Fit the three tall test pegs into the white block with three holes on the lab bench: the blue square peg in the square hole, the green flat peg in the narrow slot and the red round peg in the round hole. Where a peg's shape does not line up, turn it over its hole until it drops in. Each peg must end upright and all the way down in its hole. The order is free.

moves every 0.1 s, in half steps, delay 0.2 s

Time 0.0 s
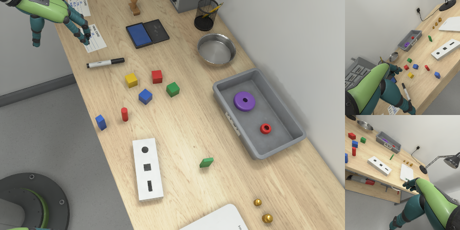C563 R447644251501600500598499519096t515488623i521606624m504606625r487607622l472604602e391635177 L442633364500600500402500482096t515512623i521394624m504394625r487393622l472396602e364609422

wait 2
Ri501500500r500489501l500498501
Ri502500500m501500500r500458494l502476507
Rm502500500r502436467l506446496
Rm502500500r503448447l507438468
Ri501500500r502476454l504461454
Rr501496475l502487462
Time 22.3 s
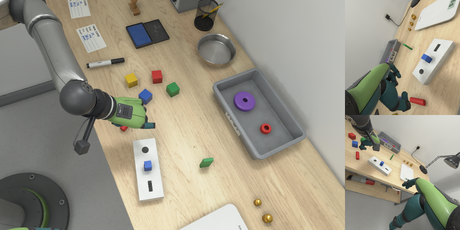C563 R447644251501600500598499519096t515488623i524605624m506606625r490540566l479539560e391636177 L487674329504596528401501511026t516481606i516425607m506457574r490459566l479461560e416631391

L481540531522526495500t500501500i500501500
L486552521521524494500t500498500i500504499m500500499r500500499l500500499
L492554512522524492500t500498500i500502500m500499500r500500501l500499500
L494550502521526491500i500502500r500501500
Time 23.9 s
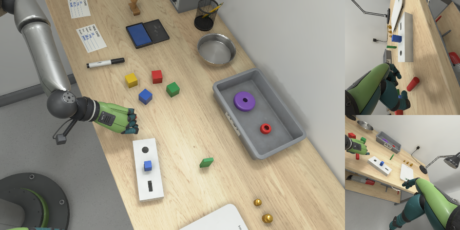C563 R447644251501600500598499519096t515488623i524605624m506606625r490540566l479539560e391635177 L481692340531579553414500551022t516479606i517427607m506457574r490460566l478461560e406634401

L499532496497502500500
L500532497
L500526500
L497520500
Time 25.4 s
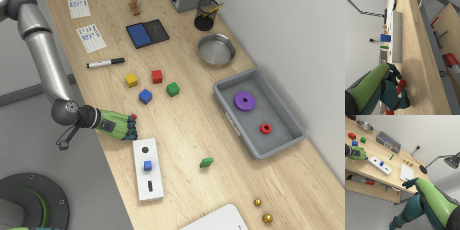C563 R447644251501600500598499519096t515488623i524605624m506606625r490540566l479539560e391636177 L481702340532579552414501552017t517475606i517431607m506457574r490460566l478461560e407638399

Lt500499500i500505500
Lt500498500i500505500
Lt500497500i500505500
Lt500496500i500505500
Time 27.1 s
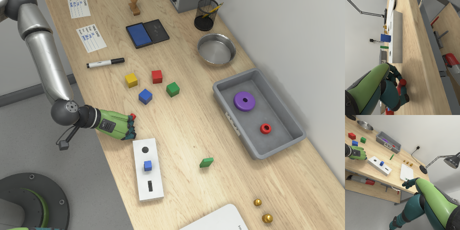C563 R447644251501600500598499519096t515488623i524605624m506606625r490540566l479539560e391636177 L481702339532579552414501552006t518469606i518439608m506457567r490460559l479460554e407638399

L501480502496500501500t499496498m500499498r499499498l500499498
L501474502491498502500
L501470502486494501500
L503468500480490504500
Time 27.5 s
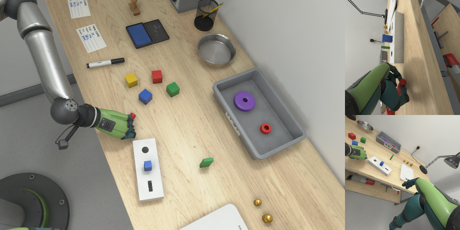C563 R447644251501600500598499519096t515488623i524605624m506606625r490540566l479539560e391636177 L481700340532580551414501552006t518469606i518439609m506457564r490459557l478459552e406637400

L503470503473488504500
L504472505468486505500
L502474506467486504500
L504476505467486504500
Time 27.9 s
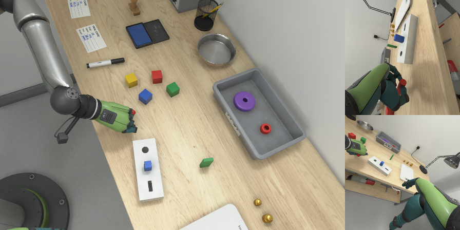C563 R447644251501600500598499519096t515488623i524605624m506606625r490540566l479539560e391636177 L481694339527587540411506546007t518469606i518439609m506456563r490458556l478458551e404634403

L501480504465486505500
L504484505465486505500
L504488505465486505500
L503490503465486505500
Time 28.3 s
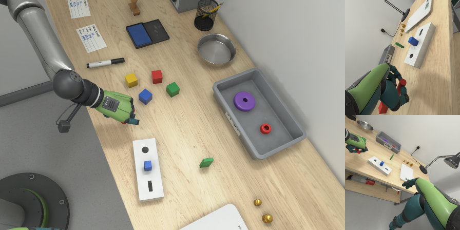C563 R447644251501600500598499519096t515488623i524605624m506606625r490540566l479539560e391636177 L481689339521596519407513533007t518469606i518439609m506456563r490458556l478458551e399632407

L501490504465486505500
L502492506467486504500
L502496506468486505500
L503500503465486505500
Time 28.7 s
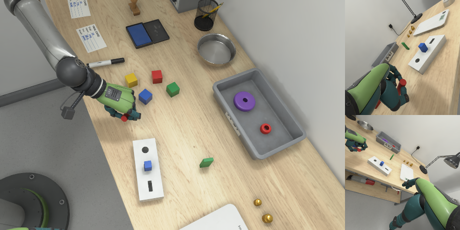C563 R447644251501600500598499519096t515488623i524605624m506606625r490540566l479539560e391636177 L481686339516599496403517519006t518469606i518439609m506456563r490458556l478458551e395630410

L503500503465486505500
L501502504465486505500
L502502506465486505500
L502500506467486504500
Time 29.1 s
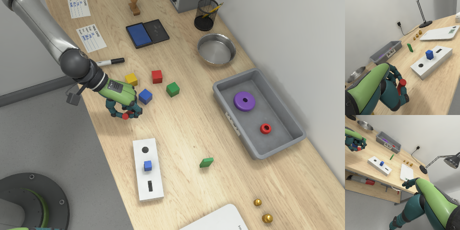C563 R447644251501600500598499519096t515488623i524605624m506606625r490540566l479539560e391636177 L482686339515596476402517506006t518469606i518439609m506456563r490458556l478458551e391629412

L503500503467486504500
L501502504465486505500
L501506504465486505500t499496498i502509495m500499499r500499500
L501510504467486507500
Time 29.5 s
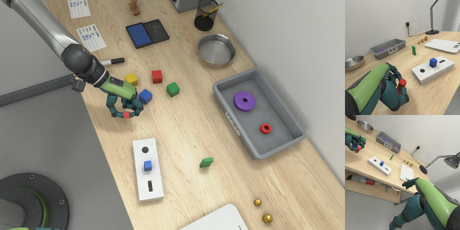C563 R447644251501600500598499519096t515488623i524605624m506606625r490540566l479539560e391636177 L482685339515586451401512490006t518469606i518439609m506456563r490458556l478458551e388628414

L501512502470486504500
L501512502473488504500
L501510502477490503500
L501508502483492501500
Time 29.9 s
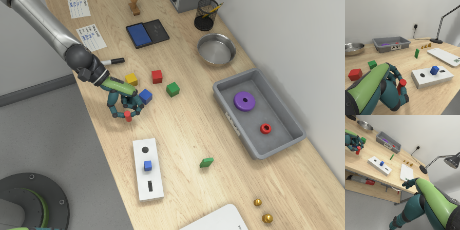C563 R447644251501600500598499519096t515488623i524605624m506606625r490540566l479539560e391636177 L483686339518572433403505478007t518469606i518439609m506455562r490458556l478458551e386628415

L498508501490496500500
L501506502493498501500
hold
L500500500
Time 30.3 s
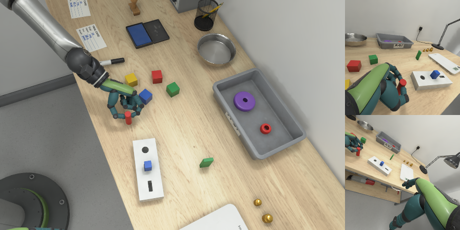C563 R447644251501600500598499519096t515488623i524605624m506606625r490540566l479539560e391636177 L483688340521563425404500473007t518469606i518439609m506455562r490457556l478458551e385630415

hold
hold
hold
L498502501498500501500
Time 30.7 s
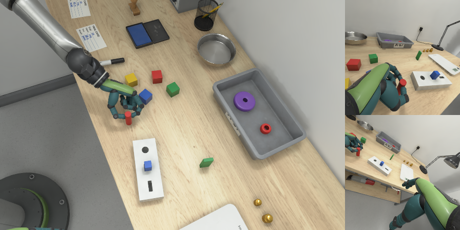C563 R447644251501600500598499519096t515488623i524605624m506606625r490540566l479539560e391636177 L483688340521562424404499472007t518469606i518439609m506455562r490457556l478458551e385630415

L500504503493498501500
L500506503492498499500
L498510501
L500506500
L500506500
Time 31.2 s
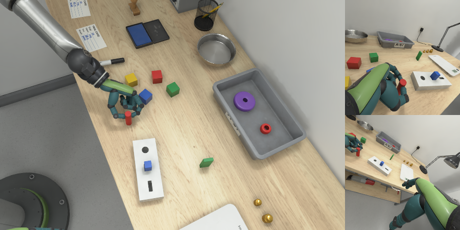C563 R447644251501600500598499519096t515488623i524605624m506606625r490540566l479539560e391636177 L483689340522559422404498471007t518469606i518439609m506455562r490457556l478458551e384631415

L500506500
L500506500
L500504500
L498504501e496510501
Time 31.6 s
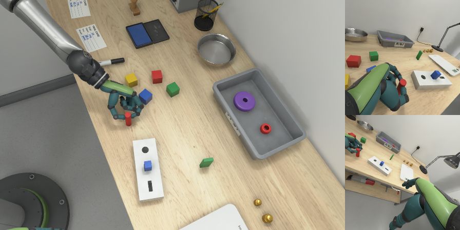C563 R447644251501600500598499519096t515488623i524605624m506606625r490540566l479539560e391636177 L483690340522559422404498471007t518469606i518439609m506455562r490457556l478458551e384632415

L498504501e494512499
L498506501
L500500500
hold
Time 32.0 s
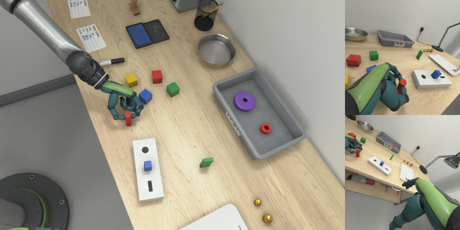C563 R447644251501600500598499519096t515488623i524605624m506606625r490540566l479539560e391636177 L483691340522559422404498471007t518469606i518439608m506455562r490457556l478458551e384633415

hold
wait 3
Lt500498499i501505497
Lt500499500i500501500
Lt500501500i500499500
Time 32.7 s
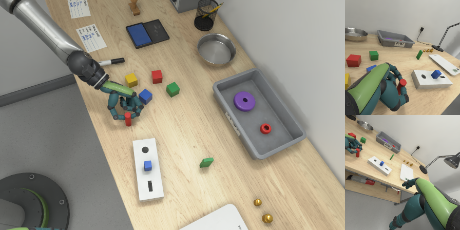C563 R447644251501600500598499519096t515488623i524605624m506606625r490540566l479539560e391636177 L483691340522559422404498471007t518469606i518439608m506455562r490457556l478458551e384633415

Lt500502500i500499500
Lt500503500i500498500
Lt500503500i500498500
Lt499507500i499492499m500501503r500501502l500501502
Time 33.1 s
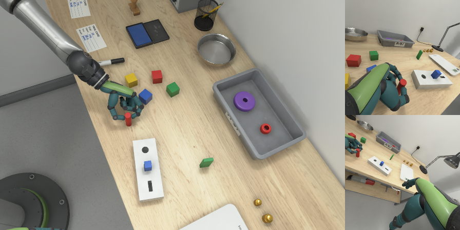C563 R447644251501600500598499519096t515488623i524605624m506606625r490540566l479539560e391636177 L483691340522559422404498471009t518470607i518437609m506455562r490457556l478458551e384633415

Lt499509500i499490499m500502507r500501504l501503503
Lt499506500m500501508r500503505l501502505
Li499496500m500501507r500501506l500501503
Lm500500505r500500504l500500502
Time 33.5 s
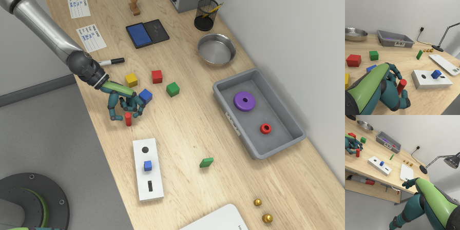C563 R447644251501600500598499519096t515488623i524605624m506606625r490540566l479539560e391636177 L483691340522559422404498471021t517478607i517429608m506457567r490459559l478460553e384633415

Lr500499503l500500502
Lm500500502r500500502
Lr500500502l501500502
Ll501500502
Lr500500501
